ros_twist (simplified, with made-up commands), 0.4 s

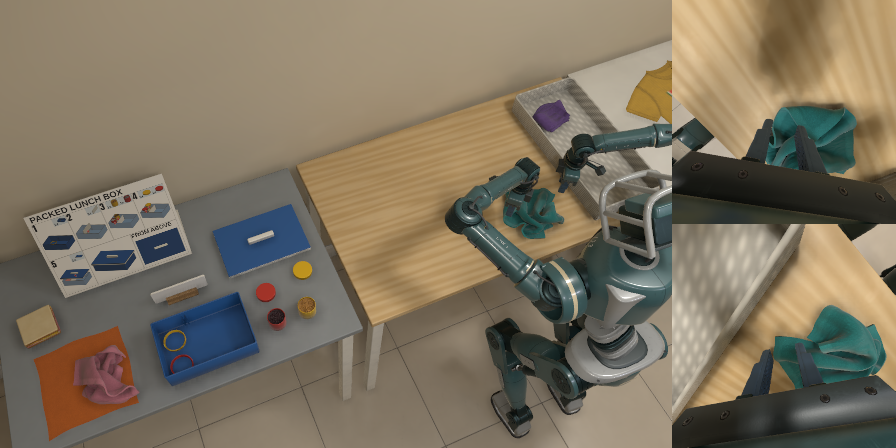R 435 -126 888, 0 0 -100, -80 60 0, 32. L 419 83 889, -1 0 -100, 69 -72 -1, 32. Base. Camera -412 1029 2601, 49 -19 -85, -38 -93 -1

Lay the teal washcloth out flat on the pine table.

right_twist: {linear: {x: 0.027, y: 0.011, z: -0.120}, angular: {x: -0.01, y: 0.01, z: -0.64}}
right_gripper: {position: 0.032}
left_twist: {linear: {x: 0.023, y: -0.020, z: -0.122}, angular: {x: 0.00, y: 0.00, z: 0.21}}
left_gripper: {position: 0.032}
cmd_vel: {linear: {x: 0.000, y: 0.000}, angular: {z: 0.000}}
